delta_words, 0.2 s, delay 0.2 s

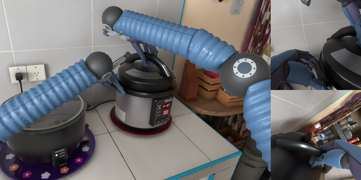R 59 336 864, 26 96 -9, 81 -16 56, 0, tips 11 52 142, 23 52 139, 5 58 141, -8 71 137. L -38 413 785, 49 79 37, 61 -1 -79, 80, tips 13 0 145, 23 -95 142, 7 -96 143, -11 -85 138. Camera 1565, 4 47 88, 100 -8 0

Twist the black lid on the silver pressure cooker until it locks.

R left 2 down 2 away 8 tipaway 4 cw 12 tipleft 3t510536486i497485494m501489496r498491498 L right 1 down 2 tipaway 0 close 15t502460501i499531496m499520496r500500500
